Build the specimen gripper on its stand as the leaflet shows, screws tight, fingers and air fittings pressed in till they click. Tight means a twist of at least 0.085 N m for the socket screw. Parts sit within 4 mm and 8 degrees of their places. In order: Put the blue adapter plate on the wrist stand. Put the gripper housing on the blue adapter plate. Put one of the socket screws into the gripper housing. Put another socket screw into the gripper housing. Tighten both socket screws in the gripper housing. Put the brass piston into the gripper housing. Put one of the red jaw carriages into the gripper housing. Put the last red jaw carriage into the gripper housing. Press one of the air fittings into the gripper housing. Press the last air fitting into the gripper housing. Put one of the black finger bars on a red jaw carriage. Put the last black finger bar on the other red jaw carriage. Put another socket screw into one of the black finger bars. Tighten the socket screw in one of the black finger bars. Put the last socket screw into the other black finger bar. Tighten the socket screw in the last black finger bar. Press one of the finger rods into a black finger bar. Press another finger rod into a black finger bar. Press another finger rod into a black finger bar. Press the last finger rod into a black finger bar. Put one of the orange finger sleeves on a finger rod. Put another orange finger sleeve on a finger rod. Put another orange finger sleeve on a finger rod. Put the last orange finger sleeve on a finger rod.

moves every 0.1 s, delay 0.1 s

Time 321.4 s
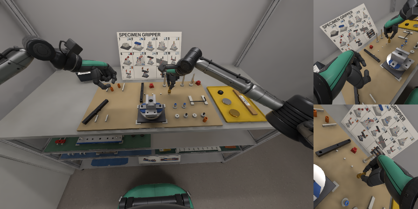C548 R518587364500600501469499595000t515536624i516557625m507545563r490541557l478541551e592554288 L450570338532594488464501407004t518467606i518439608m507457574r490460566l478460559e380548254 E497540

R494455492499502500500e497480508 L451495482500519500500
R487461483499504500500 L452496483500519500500
R478476472500506500500 L462497487499515500500
R472490463501508500500 L474498491499511500500
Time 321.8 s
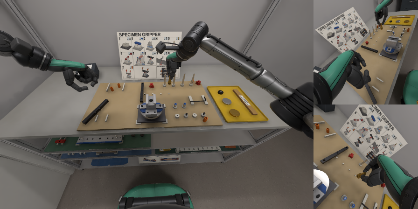C548 R516569360500600501471499596000t515536624i516557625m507545563r490542556l478542551e591547291 L430568331528594481441501419004t518467606i518439608m507457574r490460566l478460559e376544245 E497540

R470496459501509501500 L487499495499506500500
R469497459501510501500
R470498460501510500500
R472499463500509500500e476498510
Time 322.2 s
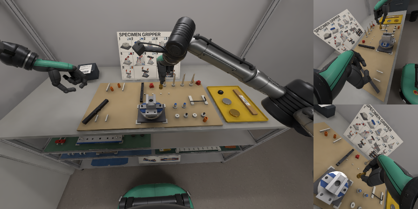C548 R504566344499600503484497599000t515536624i516557625m507545563r490542556l478542551e586547294 L423568328526594477433500425004t518467606i518439608m507457574r490460566l478460559e376544244 E497540

R479504472500506500500
R487507483500503500500
R494506492
R499502498499501500500 L500499500
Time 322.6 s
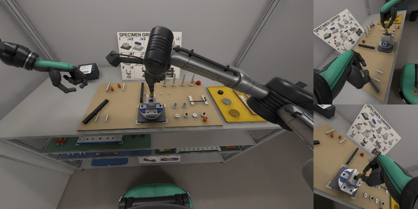C548 R495568332499600504493496600000t515536624i516557625m507545563r490542556l478542551e578548297 L423568329526594477433500425004t518467606i518439608m507457574r490460566l478460559e376544245 E497540

hold
hold
hold
hold
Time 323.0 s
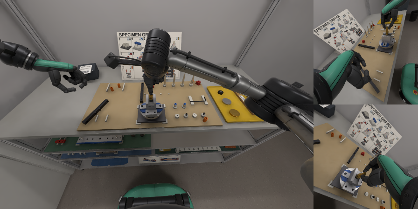C548 R494569331499600503494497600000t515536624i516557625m507545563r490542556l478542551e577548297 L423568329526594477433500425004t518467606i518439608m507457574r490460566l478460559e376544245 E497540

R500501500
R500503500
R500505500
R499505500
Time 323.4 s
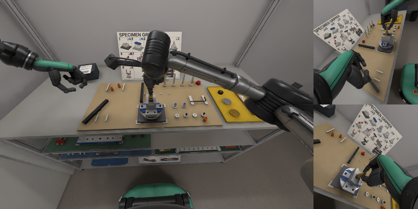C548 R494570331499600503494497600000t515536624i516557625m507545563r490542556l478542551e577548296 L423568329526594477433500425004t518467606i518439608m507457574r490460566l478460559e376544245 E497540

R499505500
R500505500
R501505500
R501505500
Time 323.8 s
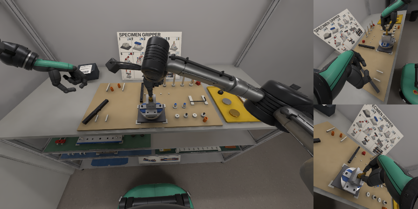C548 R494572331499600503494497600000t515536624i516557625m507545563r490542556l478542551e578549296 L423568329526594477433500425004t518467606i518439608m507457574r490460566l478460559e376544245 E497540

R500505500
R500505500
R500505500
R500505499
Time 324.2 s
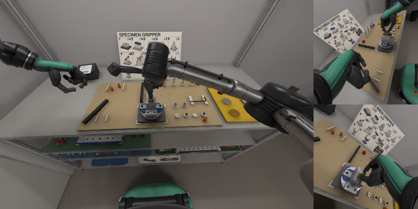C548 R494575331499600503494497600000t515536624i516557625m507545563r490542556l478542551e578551296 L423568329526594477433500425004t518467606i518439608m507457574r490460566l478460559e376544245 E497540

R500504499
R500504500
R500505500
R500505500
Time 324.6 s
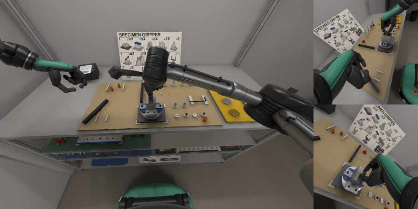C548 R494577331499600503494497600000t515536624i516557625m507545563r490542556l478542551e578552295 L423568329526594477433500425004t518467606i518439608m507457574r490460566l478460559e376544245 E497540

R500505499
R500505499
R500504500
R500502500
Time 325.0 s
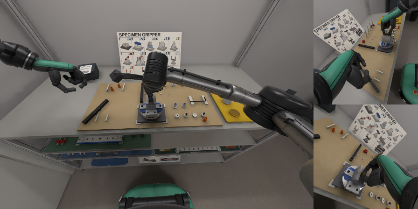C548 R494579331499600503494497600000t515536624i516557625m507545563r490542556l478542551e579553295 L423568329526594477433500425004t518467606i518439608m507457574r490460566l478460559e376544245 E497540

Rt502508498r500501499
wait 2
Rt501506498i501494498
Rt500501500i500499500
Rt500499500i500501500
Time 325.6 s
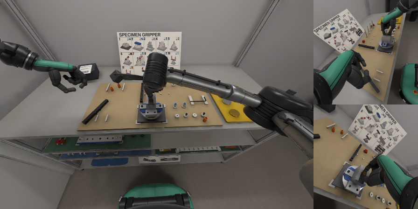C548 R494579331499600503494497600000t516536624i516557625m507545563r490543556l478542551e579553295 L423568329526594477433500425004t518467606i518439608m507457574r490460566l478460559e376544245 E497540

Rt500499500i500502500
Rt500498500i500502500
Rt500498500i500502500
hold
Ri499502500m500499503r500498502l500499502
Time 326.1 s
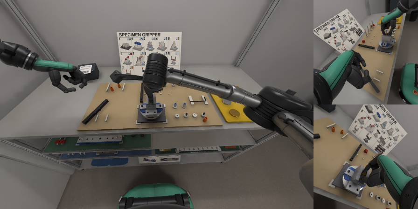C548 R494580331499600503494497600004t515533624i516560625m507545563r490543556l478542551e579553295 L423568329526594477433500425004t518467606i518439608m507457574r490460566l478460559e376544245 E497540

Rt500499500r500498506l500499503
Rt500499500m499499507r500500505l501498506
Rt500498500i500501500m499499504r500500503l500499504
Rr500500502l500500502
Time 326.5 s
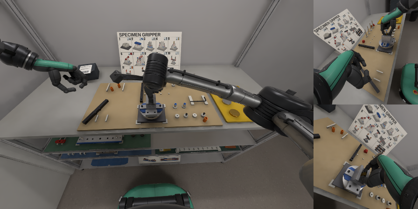C548 R494580331499600503494497600006t515532624i515562625m507544566r490541560l478540554e579553295 L423568329526594477433500425004t518467606i518439608m507457574r490460566l478460559e376544245 E497540

Rm500500502r500500502l500500502
R500498500r500500502
R500493500m500500502r500500502
R500489500m500500502r500500502l501500501
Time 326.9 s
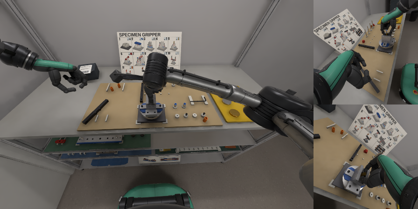C548 R494579331499600503494497600007t515531624i516563625m506543570r490541563l478540558e579553295 L423568329526594477433500425004t518467606i518439608m507457574r490460566l478460559e376544245 E497540

R500489499m500500502r500500502l501500501
R501491499m500500502
R501494500m500500502r500499501l500499501
Rm500500502r500499501
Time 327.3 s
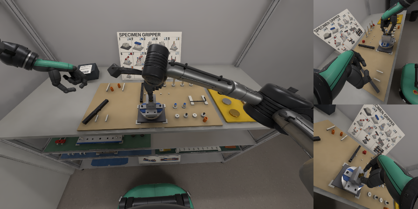C548 R494575331499600503494497600007t515531624i516563625m506543573r490541565l479540559e578551295 L423568329526594477433500425004t518467606i518439608m507457574r490460566l478460559e376544245 E497540

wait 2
Ri500501500
Rt500493502i500509502m499500507
Rt499479503i502523503m499504525
Rt500466500i505533500m499529544
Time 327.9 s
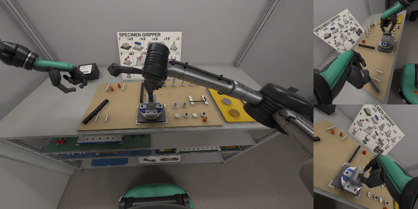C548 R494574331499600503494497600010t515529625i516566626m506543576r490540566l478539560e578551296 L423568329526594477433500425004t518467606i518439608m507457574r490460566l478460559e376544245 E497540

Rt500466497i505531497m498551541
Rt501477496i506520496m499554523
Rm502536506
Rt500496499m502517500
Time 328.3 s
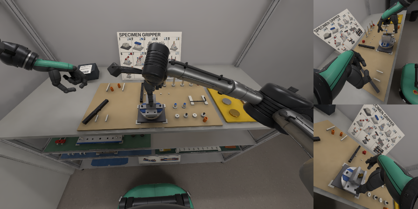C548 R494574331499600503494497600089t515492624i521603625m504590626r490540566l478539560e578551296 L423568329526594477433500425004t518467606i518439608m507457574r490460566l478460559e376544245 E497540

hold
hold
hold
R508498507501498500500t500504501i500494501m500496500e510495498
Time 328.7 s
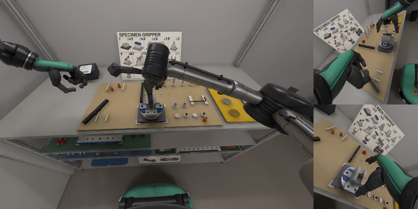C548 R494574331499600503494497600096t515488623i523606624m506606626r490540566l478539560e578551296 L423568329526594477433500425004t518467606i518439608m507457574r490460566l478460559e376544245 E497540

R517497515501496500500t500509501i500488501m500490499
R528495523500494500500t500512501i500486501m500489500
R536494529500493500500t500513500i500488500m500488500
R541493532500492500500t500512500i500489500m500488500
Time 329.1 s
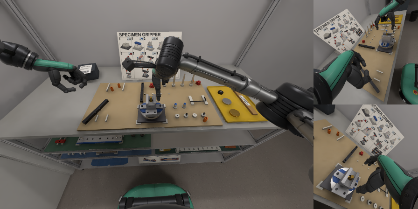C548 R503573339499600504488496599080t515499624i523592626m506596625r490540566l478539560e585549293 L423568329526594477433500425004t518467606i518439608m507457574r490460566l478460559e376544245 E497540

R542493533500491500500t500513500i500489500m500488500
R541495534500491501500t500514500i500489500m500488500
R541497534501491501500t500512500i500488500m500488500
R542498534501491500500t500510500i500489500m500488500e517494488
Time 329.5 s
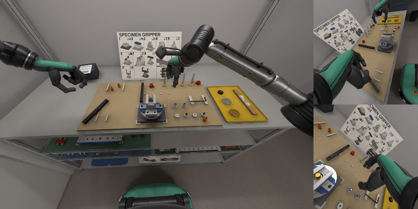C548 R520570354498600503475496597049t515515624i523578626m506580625r490540566l478539560e597548287 L423568329526594477433500425004t518467606i518439608m507457574r490460566l478460559e376544245 E497540

R542499534501491500500t500508500i500494500m500495500e513493491
R541499534501492500500t500502500i500497500m500495500
R541500534501492500500t500503500
R542499534501491500500i500497499
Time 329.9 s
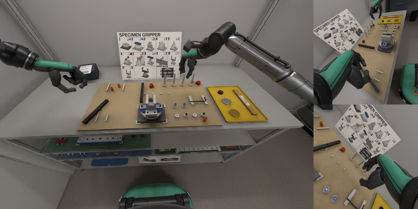C548 R538570369498600504462496592032t515523624i523569626m506571625r490540566l478539560e602546283 L423568329526594477433500425004t518467606i518439608m507457574r490460566l478460559e376544245 E497540

R541500534501491500500t500501500i500499500m501498500
R541499534501491500500t500501500
R541499533501491500500i500501500
R539500532501492500500
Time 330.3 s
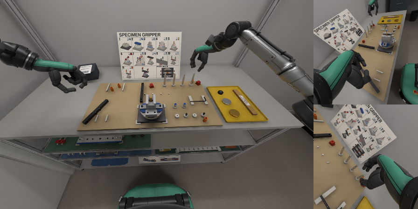C548 R556569384497600504450495586029t515524624i523568626m507569625r490540566l478539559e600545285 L423568329526594477433500425004t518467606i518439608m507457574r490460566l478460559e376544245 E497540

R537502531501492499500
R528516523501494499500
R517534514501497499500
R509547507
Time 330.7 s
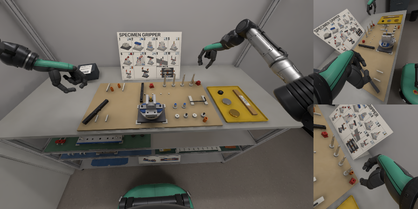C548 R570574396496600505442494581029t515525624i523568625m507568625r490540566l478539559e590541293 L423568329526594477433500425004t518467606i518439608m507457574r490460566l478460559e376544244 E497540

R503549502
R501542500
R500530500500499500500
R500516500
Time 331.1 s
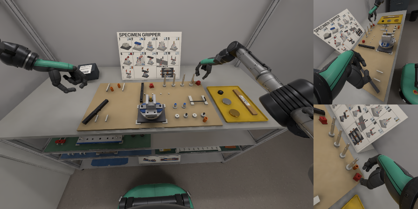C548 R571593397497600505441494581029t515525624i523568625m507568625r490540566l478539560e585547294 L423568329526594477433500425004t518467606i518439608m507457574r490460566l478460559e376544244 E497540

R499505500
hold
hold
R501505500500503499500
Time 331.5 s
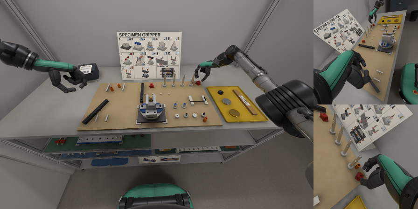C548 R571595398497600505441494580029t515525624i523568625m507568625r490540566l478539560e584548294 L423568329526594477433500425004t518467606i518439608m507457574r490460566l478460559e376544245 E497540

R501511500501505499500
R500514500
R500513500500501500500
R500508499
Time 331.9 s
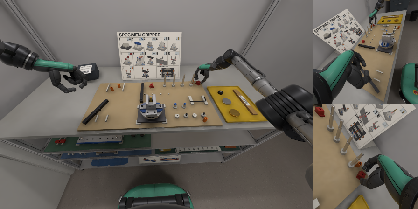C548 R571600398498600506444494583029t515525624i523568625m507568625r490540566l478539560e585551293 L423568329526594477433500425004t518467606i518439608m507457574r490460566l478460559e376544245 E497540

hold
R500499500
Rt500503500i500498500m500497500
Rt500505500i500496500m500495500
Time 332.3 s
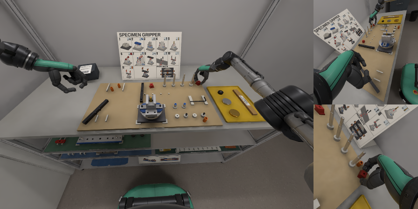C548 R571601398498600506444494583028t515525624i523568625m507568625r490540566l478539560e584552293 L423568329526594477433500425004t518467606i518439608m507457574r490460566l478460559e376544245 E497540

Rt500505500m500495500
Rt500505500i500496500m500495500
Rt500504500i500496500m500495500
Rt499500500i500496500m500497500
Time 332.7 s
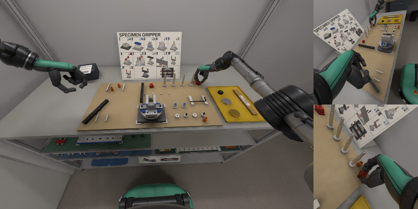C548 R571601398498600506444494583018t515530625i523564625m507563626r490540566l478539560e584551293 L423568329526594477433500425004t518467606i518439608m507457574r490460566l478460559e376544245 E497540

Rt500506498i500498499m499497498
Rt502519494i499493498m499492496r500500498l501501498
Rt504530488i498489496m499488494r500500497
Rt504531487i498487495m499486493r500500497l501501497
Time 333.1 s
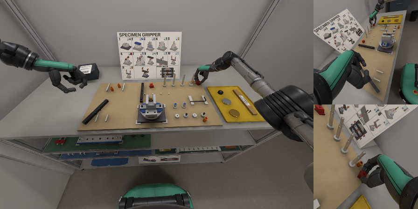C548 R571601398498600506444494583015t515532624i523563625m506561625r490540565l479539558e584551293 L423568329526594477433500425004t518467606i518439608m507457574r490460566l478460559e376544245 E497540

Ri498485494m499485493r500500497
Rt503529488r500500497l500500498
R500499500r500500497l500500498
R500494500i498486495r500500497l500500498
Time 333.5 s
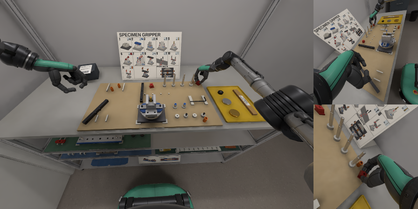C548 R571601398498600506444494583014t515532624i523562625m506561625r490540561l479540556e584551293 L423568329526594477433500425004t518467606i518439608m507457574r490460566l478460559e376544245 E497540

R500488500
R500486500r500501497l500501498
R500488500e505493499
R500493499
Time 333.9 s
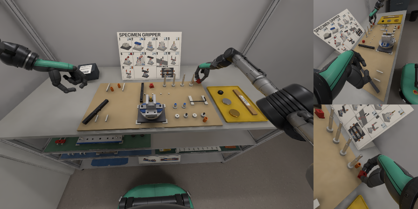C548 R571597398498600506444494583014t515532624i523562625m506561625r490541558l478540553e585550293 L423568329526594477433500425004t518467606i518439608m507457574r490460566l478460559e376544245 E497540

R501497499r500501499l500501498
R500499500
hold
Rr499501499
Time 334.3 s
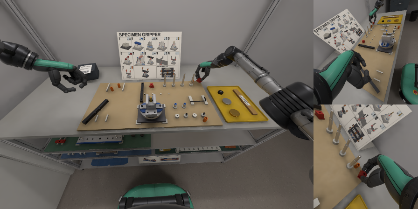C548 R572596398498600506444494583014t515532624i523562625m506561625r490542557l478542551e586549293 L423568329526594477433500425004t518467606i518439608m507457574r490460566l478460559e376544245 E497540

R500498500
R500488499
R500476499
R500462500
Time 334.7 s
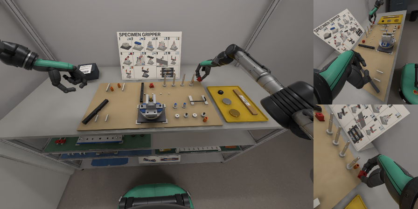C548 R571592397498600506444494583014t515532624i523562625m506561625r490542556l478542551e587548293 L423568328526594477433500425004t518467606i518439608m507457574r490460566l478460559e376544244 E497540

R499452499
R495449494500498500500
R488454488500495500500
R477472477499490500500
